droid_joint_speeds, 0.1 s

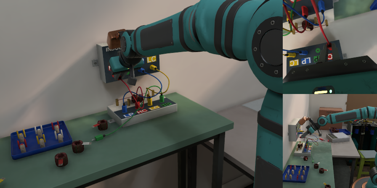R joints 14 -4 108 6 27 -8, 760 -164 179, 74 -14 -65, 18 98 0, 13. Camera -63 362 488, 74 -56 -37, -62 -78 -6

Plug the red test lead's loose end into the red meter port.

[0.00, 0.04, -0.05, 0.01, 0.01, -0.01, 1.00]
